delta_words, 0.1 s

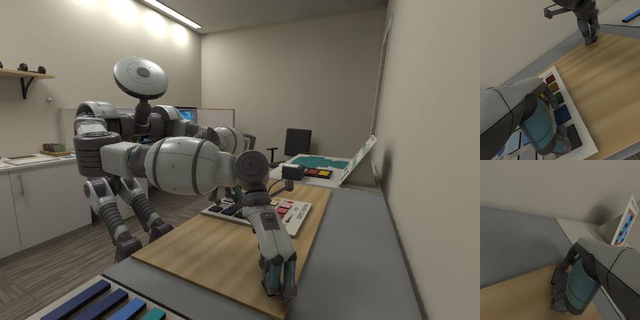R 80 354 429, 0 100 0, 24 0 -97, 19, tips 24 30 133, 25 84 135, 9 53 89. L -41 328 791, -5 100 2, -90 -6 44, 25, tips 24 -26 133, 25 -89 136, 9 -54 84. Base. Camera 368, 1 19 98, 100 -3 0

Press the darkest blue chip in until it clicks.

R right 0 close 15t501504499i501496499m500500496 L left 11 down 12 away 10 tipaway 1 tipleft 1 open 1t500500500i500499500m500500507 B500500500
